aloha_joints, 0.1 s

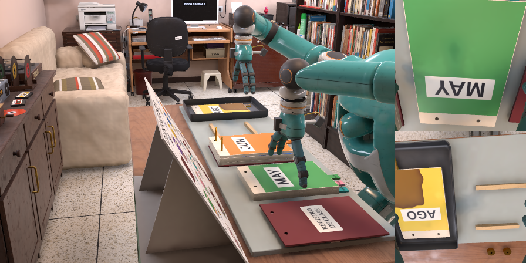R joints 116 100 -59 121 117 -104 -31, 394 -311 140, -1 0 -100, 10 100 0, 126, tips 0 -91 135, 12 90 136, -12 91 136. L joints 131 75 -88 115 -72 84 151, 464 177 54, 0 -1 -100, 10 99 -1, 126, tips 0 92 135, 12 -91 136, -12 -91 136. Torso joints 358. Base. Camera 932 1011 488, -26 -90 -34, -96 27 0
[2.279, 1.307, -1.537, 2.000, -1.253, 1.472, 2.627, 1.00, 0.000, 0.092, 0.135, 0.012, -0.091, 0.136, -0.012, -0.091, 0.136, 2.032, 1.745, -1.024, 2.110, 2.034, -1.816, -0.541, 1.00, 0.000, -0.091, 0.135, 0.012, 0.090, 0.136, -0.012, 0.091, 0.136, 0.358, 0.000, 0.000, 0.000]

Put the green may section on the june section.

[2.278, 1.301, -1.561, 2.001, -1.263, 1.450, 2.627, 1.00, 0.000, 0.092, 0.135, 0.012, -0.091, 0.136, -0.012, -0.091, 0.136, 2.032, 1.745, -1.024, 2.110, 2.034, -1.816, -0.541, 1.00, 0.000, -0.091, 0.135, 0.012, 0.090, 0.136, -0.012, 0.091, 0.136, 0.358, 0.000, 0.000, 0.000]
